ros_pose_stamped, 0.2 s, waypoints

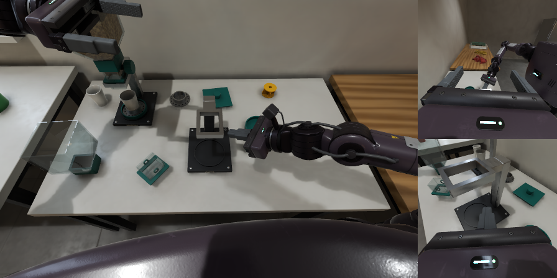R 425 -126 128, 56 64 -52, 79 -61 8, 0. L 474 87 425, -25 -97 -7, -97 25 0, 110. Base. Camera 124 -10 588, 53 -8 -84, -14 -99 0
right_pose: {position: {x: 0.4251, y: -0.1259, z: 0.1276}, orientation: {x: -0.776, y: -0.401, z: -0.453, w: 0.181}}
right_gripper: {position: 0.0000}
left_pose: {position: {x: 0.4736, y: 0.0872, z: 0.4255}, orientation: {x: 0.448, y: -0.578, z: 0.417, w: 0.539}}
left_gripper: {position: 0.1100}
base: {forward: 0.0000, left: 0.0000, turn_left: 0.000}

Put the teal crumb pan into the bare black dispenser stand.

right_pose: {position: {x: 0.4268, y: -0.1287, z: 0.1276}, orientation: {x: -0.775, y: -0.402, z: -0.452, w: 0.182}}
right_gripper: {position: 0.0400}
left_pose: {position: {x: 0.4735, y: 0.0871, z: 0.4255}, orientation: {x: 0.447, y: -0.579, z: 0.418, w: 0.539}}
base: {forward: 0.0000, left: 0.0001, turn_left: 0.000}
